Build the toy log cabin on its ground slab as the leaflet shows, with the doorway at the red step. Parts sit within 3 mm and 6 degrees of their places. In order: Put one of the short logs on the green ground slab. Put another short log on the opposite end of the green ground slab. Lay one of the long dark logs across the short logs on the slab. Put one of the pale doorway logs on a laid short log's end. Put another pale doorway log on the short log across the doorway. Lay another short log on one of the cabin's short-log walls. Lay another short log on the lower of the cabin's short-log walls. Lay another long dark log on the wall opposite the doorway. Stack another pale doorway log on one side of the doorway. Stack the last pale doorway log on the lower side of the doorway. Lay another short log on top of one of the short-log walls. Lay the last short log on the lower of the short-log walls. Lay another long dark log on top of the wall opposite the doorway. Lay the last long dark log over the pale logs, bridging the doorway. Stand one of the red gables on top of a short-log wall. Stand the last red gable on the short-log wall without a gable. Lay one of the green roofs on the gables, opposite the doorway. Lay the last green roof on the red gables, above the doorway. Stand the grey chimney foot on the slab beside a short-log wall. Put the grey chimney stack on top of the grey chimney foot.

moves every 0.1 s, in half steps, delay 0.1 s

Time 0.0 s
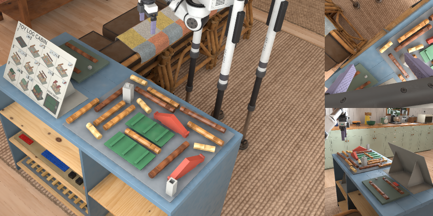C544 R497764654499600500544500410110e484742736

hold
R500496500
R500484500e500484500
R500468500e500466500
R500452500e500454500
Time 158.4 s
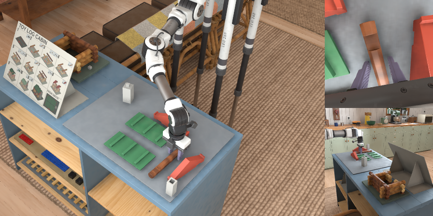C544 R531836523500600500575500434040e505761608

R500500500500500500460
hold
hold
hold
hold
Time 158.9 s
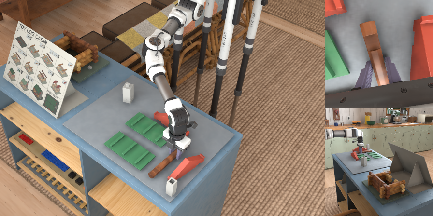C544 R531836523500600500575500434025e505761608

hold
R500498500
R500488500
R500474500
R498458500
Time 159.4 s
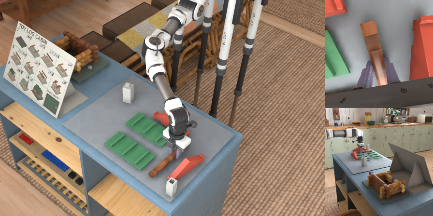C544 R531834523500600500575500434025e505761608

R498450500
R500456500
R500472500
R500486500
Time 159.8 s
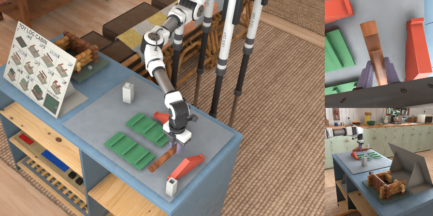C544 R531826523500600500575500434025e504756608

hold
hold
hold
R495480507500502500500
R489460516500504500500
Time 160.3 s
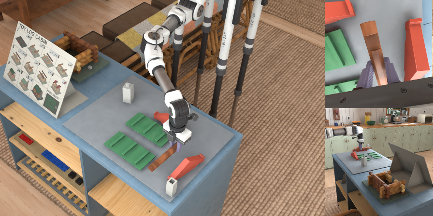C544 R531824523500600500575500434025e504755609

R476440532500508500500
R467438549500514500500
R451452569500518500500
R443472583502522500500
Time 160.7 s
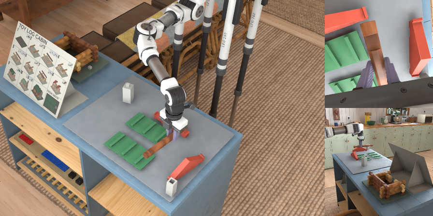C544 R526813531500600499570500429025e496749614

R435484592502524500500
R434488596502526500500
R434488596500526498500
R432490596500526498500
